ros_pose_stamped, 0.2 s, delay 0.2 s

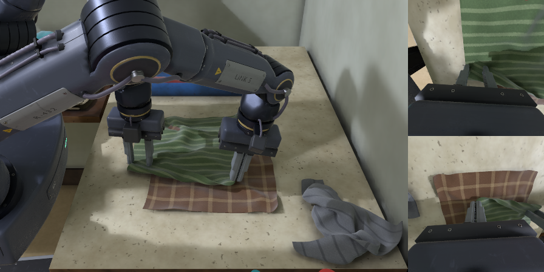R 539 -74 42, -20 2 -98, -98 8 20, 2. L 339 27 19, -1 0 -100, 97 -23 -1, 32. Base. Camera 398 -712 611, 9 80 -59, 99 -11 0
right_pose: {position: {x: 0.5389, y: -0.0738, z: 0.0417}, orientation: {x: 0.672, y: -0.734, z: -0.076, w: 0.065}}
right_gripper: {position: 0.0019}
left_pose: {position: {x: 0.3394, y: 0.0265, z: 0.0187}, orientation: {x: -0.785, y: -0.619, z: 0.003, w: 0.004}}
left_gripper: {position: 0.0316}
base: {forward: 0.0000, left: 0.0000, turn_left: 0.000}

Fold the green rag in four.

right_pose: {position: {x: 0.5389, y: -0.0738, z: 0.0416}, orientation: {x: 0.672, y: -0.734, z: -0.076, w: 0.065}}
right_gripper: {position: 0.0030}
left_pose: {position: {x: 0.3393, y: 0.0265, z: 0.0183}, orientation: {x: -0.785, y: -0.620, z: 0.002, w: 0.002}}
left_gripper: {position: 0.0216}
